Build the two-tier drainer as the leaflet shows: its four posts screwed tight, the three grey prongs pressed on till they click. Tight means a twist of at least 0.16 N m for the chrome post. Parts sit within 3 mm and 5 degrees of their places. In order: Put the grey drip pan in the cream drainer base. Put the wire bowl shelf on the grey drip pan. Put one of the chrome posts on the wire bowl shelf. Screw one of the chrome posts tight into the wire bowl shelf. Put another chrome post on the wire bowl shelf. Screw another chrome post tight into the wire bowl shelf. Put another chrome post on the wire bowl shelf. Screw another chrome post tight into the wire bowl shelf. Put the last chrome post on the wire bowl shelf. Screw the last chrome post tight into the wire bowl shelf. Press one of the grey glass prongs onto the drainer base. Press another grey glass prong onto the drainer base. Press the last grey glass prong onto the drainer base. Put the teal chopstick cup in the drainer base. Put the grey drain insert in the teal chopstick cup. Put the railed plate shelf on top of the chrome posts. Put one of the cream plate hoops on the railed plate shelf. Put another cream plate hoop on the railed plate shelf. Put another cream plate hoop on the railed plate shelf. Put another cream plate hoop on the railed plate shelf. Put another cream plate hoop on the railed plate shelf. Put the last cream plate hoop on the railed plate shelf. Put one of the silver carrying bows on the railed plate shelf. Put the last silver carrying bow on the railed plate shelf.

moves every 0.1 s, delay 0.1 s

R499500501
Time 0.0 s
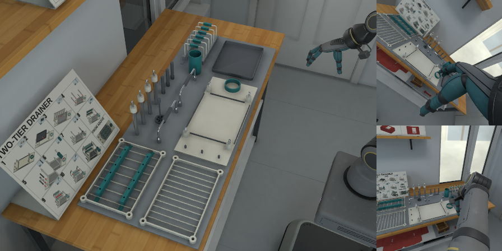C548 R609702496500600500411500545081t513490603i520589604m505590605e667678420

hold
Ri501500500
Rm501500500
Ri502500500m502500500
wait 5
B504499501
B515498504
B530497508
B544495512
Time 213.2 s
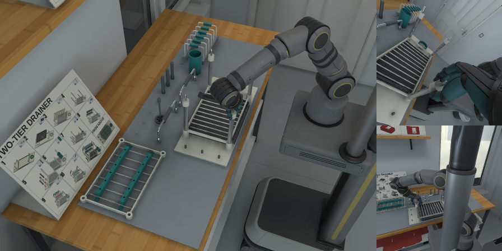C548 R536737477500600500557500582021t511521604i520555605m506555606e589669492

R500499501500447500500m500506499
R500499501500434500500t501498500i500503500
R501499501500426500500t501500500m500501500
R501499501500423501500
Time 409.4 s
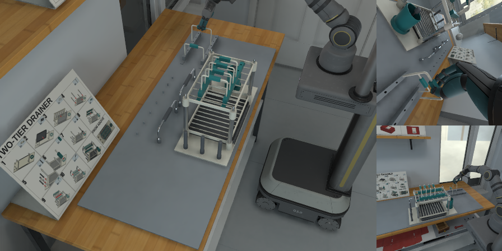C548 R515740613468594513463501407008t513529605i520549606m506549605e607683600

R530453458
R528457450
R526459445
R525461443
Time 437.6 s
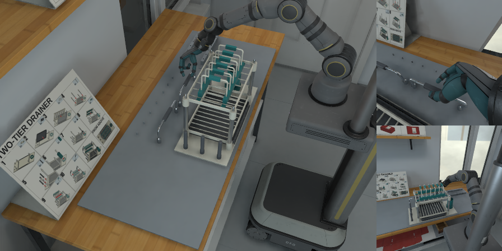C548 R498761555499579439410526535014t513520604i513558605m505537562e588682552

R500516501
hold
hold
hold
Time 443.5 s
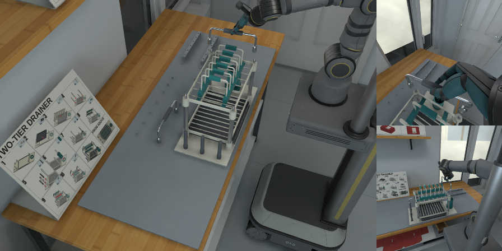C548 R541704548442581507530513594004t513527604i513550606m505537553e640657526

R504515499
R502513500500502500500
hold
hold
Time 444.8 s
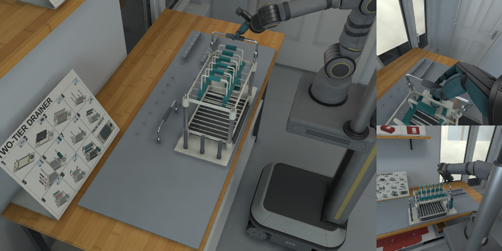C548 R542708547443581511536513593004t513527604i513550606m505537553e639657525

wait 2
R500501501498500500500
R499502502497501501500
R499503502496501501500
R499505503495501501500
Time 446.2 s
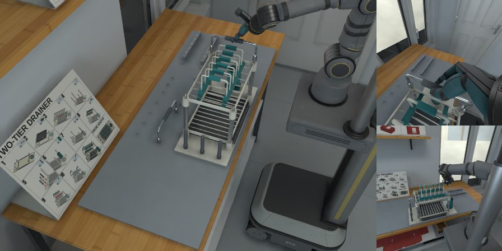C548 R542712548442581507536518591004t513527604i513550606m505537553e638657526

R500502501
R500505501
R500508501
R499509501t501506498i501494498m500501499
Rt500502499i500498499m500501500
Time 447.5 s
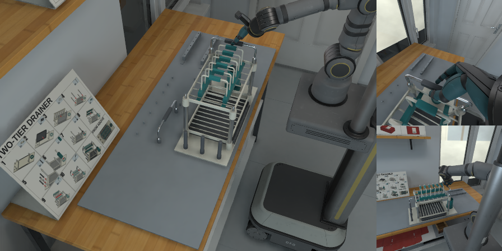C548 R542714548442581507536518591012t513522604i513555606m505537554e638657526

Rm500500505
Rm500500502
Rm500500502
Rm500500502
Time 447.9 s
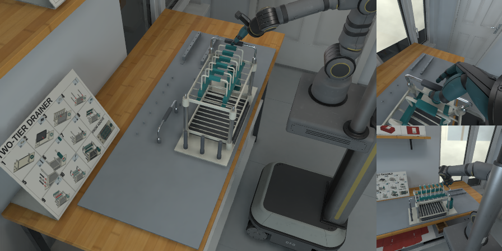C548 R542714548442581507536518591015t513520604i513559606m505536561e638657526

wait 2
R500489501
R500479501
R500467501
R500462501
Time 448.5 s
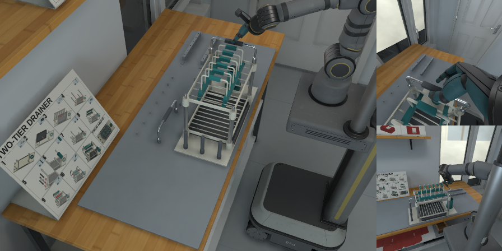C548 R542711548442581507536518591015t513520604i513559606m505536562e638657526

R500462501
R500467501
R499478501
R499488501
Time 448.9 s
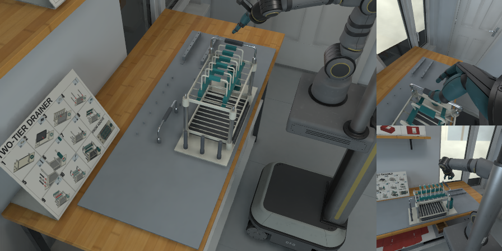C548 R542701548442581507536518591015t513520604i513559606m505536562e640657525

R499495501
hold
hold
hold
B500502500
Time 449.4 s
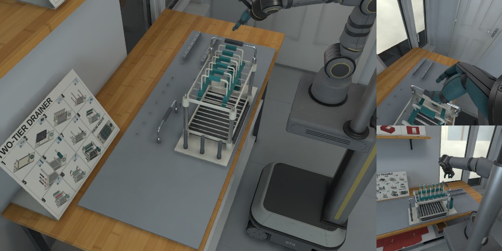C548 R542698548442581507536518591015t513520604i513559606m505536562e640657525

B500508500
B500518500
B500528500
B500537500
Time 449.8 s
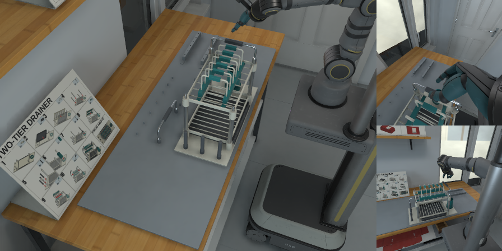C548 R540698544442581507536519591015t513520604i513559606m505536562e638657522

B500545500
B500553500
B500559500
B500565500
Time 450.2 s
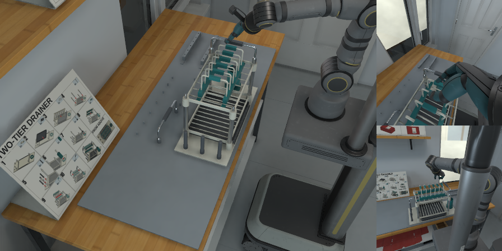C548 R533698526442581507536518591015t513520604i513559606m505536562e632657506

B500569500
B500572501
B500573501
B500574500
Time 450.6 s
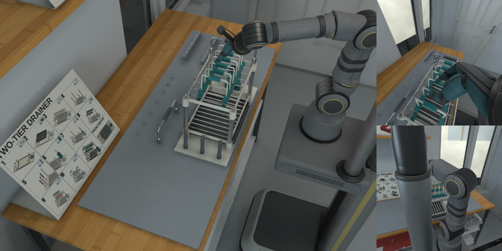C548 R523698499442581507536518591015t513520604i513559606m505536562e622657480

B500573500
B500571500
B500567500
B500562500
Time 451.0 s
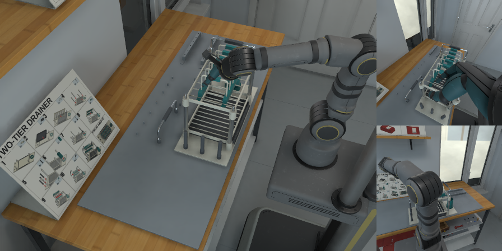C548 R512698471442581507536518591015t513520604i513559606m505536562e611657452

B500556500
B500549500
B500541500
B500532500
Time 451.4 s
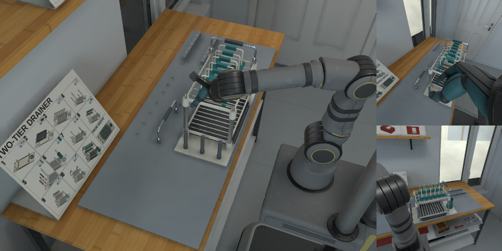C548 R505698453442581507536518591015t513520604i513559606m505536562e603657431

B500522500
B500513500
hold
hold
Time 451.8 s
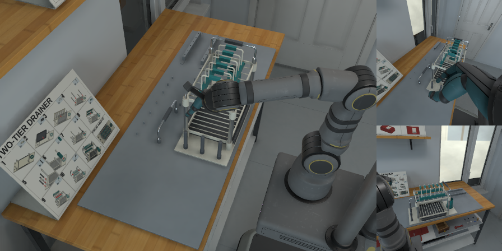C548 R501698443442581507536518591015t513520604i513559606m505536562e599657421

hold
R496501506501496497500
R493503511503491493500
R489505519504486489500
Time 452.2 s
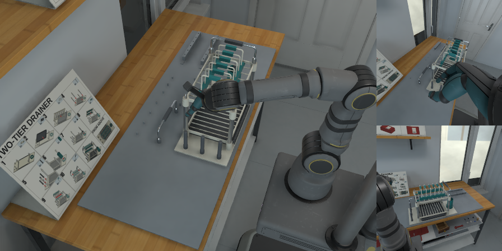C548 R501698444443582506535517592015t513520604i513559606m505536562e599657421

R487506523505482487500
R486507525505480485500
R485507526506479484500
R485507526506479484500
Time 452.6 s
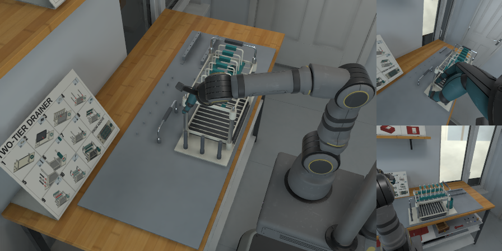C548 R497700450454589501520509598015t513520604i513559606m505536562e595657422

R484507527506479484500
R484508526506479484500
R484508526506479485500
R484508526506479485500
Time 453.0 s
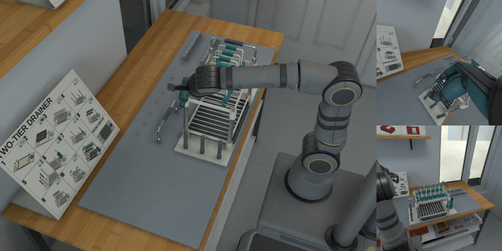C548 R493703457470595499499501600015t513520604i513559606m505536562e589657424

R485507526506479485500
R485507526506479484500
R485508525507479484500
R484508525507479484500
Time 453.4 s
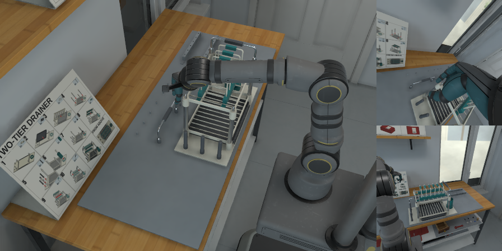C548 R490705464484599499479497598015t513520604i513559606m505536562e583658427

R484509525507479484500
R485509525506479484500
R485509525506479484500
R485508525506479484500
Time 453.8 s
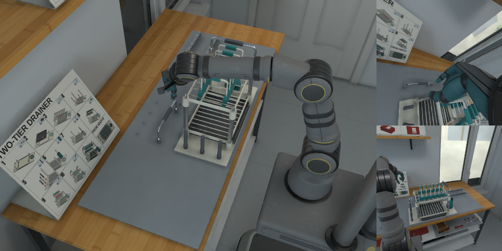C548 R485708472503600505455496589015t513520604i513559606m505536562e575660430

R484508525506479484500
R484509524506479485500
R485509524506479485500
R485509524506479485500
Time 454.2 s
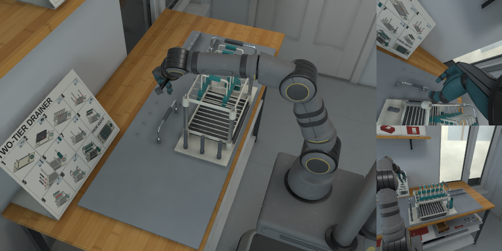C548 R481710479516598513439500579015t513520604i513559606m505536562e568663434

R486509524506479484500
R485509524506479484500
R485509524506479484500
R486510524506479484500
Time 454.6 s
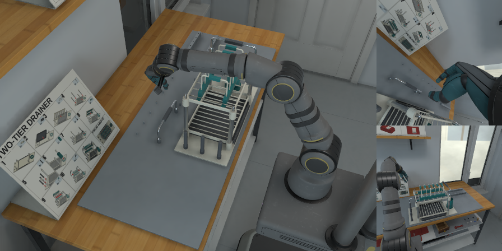C548 R476713487529592525422508562015t513520604i513559606m505536562e561667438

R487512524506479485500
R490517523506481486500
R493524522505483488500
R499533521504487490500
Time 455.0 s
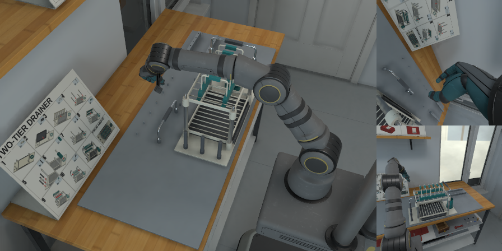C548 R473716493536586536413517547015t513520604i513559606m505536562e554673442

R503542520503490493500
R508553519502493495500
R512561518
R515565516
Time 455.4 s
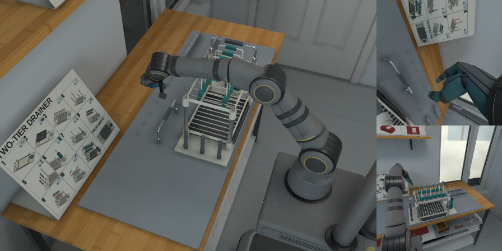C548 R473727500539581544410523537015t513520604i513559606m505536562e553676445

R515564514
R513557510
R510549508
R506539504
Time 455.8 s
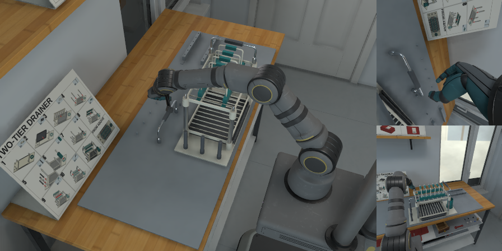C548 R478748505539580545410524535015t513520604i513559606m505536562e552678447

R503531503
R501520501
hold
hold
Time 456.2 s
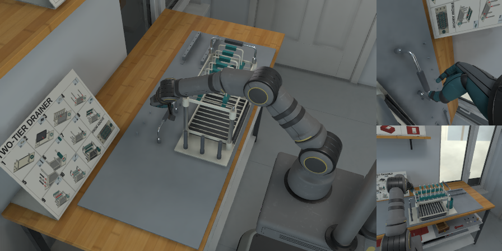C548 R479757506539580545410524535015t513520604i513559606m505536562e550680448

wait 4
R501500500
R501500499
hold
hold
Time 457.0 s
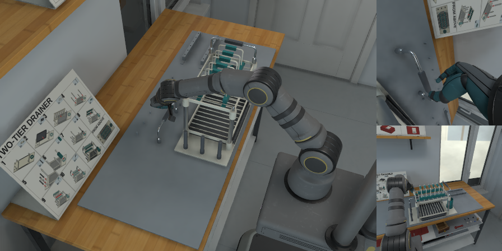C548 R479758505539581545410524535015t513520604i513559606m505536562e550680448

hold
R501509500
R501518500
R501525500
